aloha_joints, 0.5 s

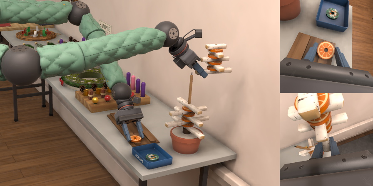R joints 89 17 -82 61 -110 53 -158, 1126 25 1114, 63 32 -70, 45 -89 0, 20. L joints 88 43 -120 94 -93 13 -2, 875 154 766, 42 -57 -71, -80 -60 0, 50. Torso joints 668. Camera 1139 -1582 1628, -14 93 -35, 99 16 4
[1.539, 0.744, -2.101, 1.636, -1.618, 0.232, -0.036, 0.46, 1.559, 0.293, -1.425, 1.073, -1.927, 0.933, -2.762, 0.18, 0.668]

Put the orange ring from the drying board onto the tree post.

[1.600, 0.816, -2.092, 1.700, -1.541, 0.283, -0.109, 0.44, 1.559, 0.295, -1.425, 1.076, -1.929, 0.931, -2.759, 0.00, 0.668]
